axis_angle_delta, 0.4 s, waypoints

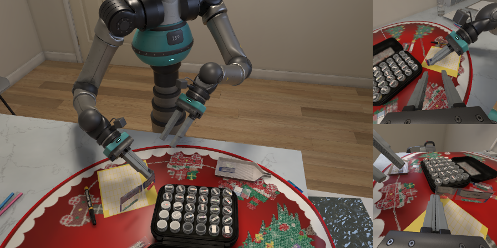R 408 -302 55, 76 37 -54, 44 -90 0, 0. L 382 -216 126, 12 -74 -66, -99 -16 0, 34. Camera 969 -541 694, -66 44 -61, 55 83 -1

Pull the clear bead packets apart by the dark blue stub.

right position: -3.7 4.8 0.0; rotation: 0.09 0.02 -1.00 14.1
left position: 0.0 0.0 0.0
